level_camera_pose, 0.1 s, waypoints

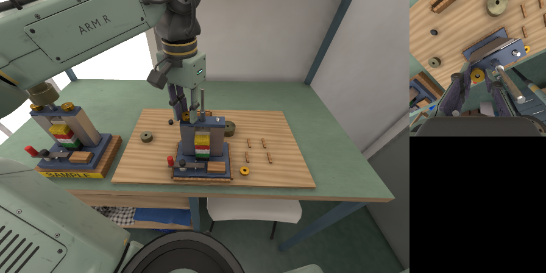R -45 273 337, 0 100 1, 85 0 -53, 26. Base. Head -17 47. Camera 453, 0 73 68, 100 0 0
R489568334500600501585500447026 B500500500 E500500

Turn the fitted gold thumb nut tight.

R489568334501600501552500415023 E501500
